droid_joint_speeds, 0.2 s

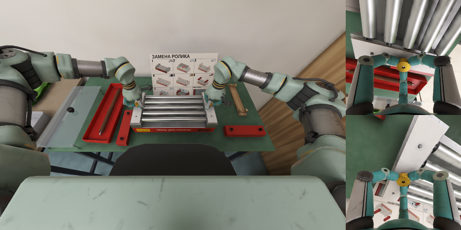R joints 74 41 -83 101 -138 108 119, 499 -211 133, 0 0 -100, 8 100 0, 22, tips 0 -19 131, 16 10 132, -16 10 132. L joints 94 37 -113 101 -115 81 -95, 498 200 131, 0 0 -100, -71 -70 0, 22, tips 0 19 132, 16 -8 132, -16 -9 132. Torso joints 437. Base. Head 0 57. Camera 98 1 658, 54 0 -84, 0 -100 0

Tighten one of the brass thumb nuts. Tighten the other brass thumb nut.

[-0.28, -0.05, 0.42, -0.01, -0.36, 0.39, 1.99, 0.95, 0.000, -0.021, 0.014, 0.040, 0.022, 0.026, -0.037, 0.022, 0.024, 0.15, -0.06, -0.24, 0.00, 0.19, -0.23, -2.19, 0.95, 0.000, 0.019, 0.014, 0.037, -0.019, 0.028, -0.040, -0.018, 0.027, 0.000, 0.000, 0.000, 0.00, 0.00, 0.00]
